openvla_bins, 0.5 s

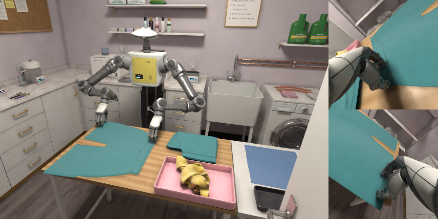R -463 101 1537, -2 93 37, -25 36 -90, 48, tips 13 19 134, 25 83 136, 6 83 135, -11 84 131. L -75 188 1360, -2 93 37, 25 -36 90, 48, tips 13 -19 134, 25 -83 135, 6 -83 135, -11 -84 131. Base. Camera 730, 2 -92 -40

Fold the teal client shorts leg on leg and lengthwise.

128 131 128 128 128 128 117 128 128 128 128 128 128 128 128 128 128 128 128 128 128 128 128 128 128 120 128 129 129 129 128 129 128 128 128 128 128 128 128 128 128
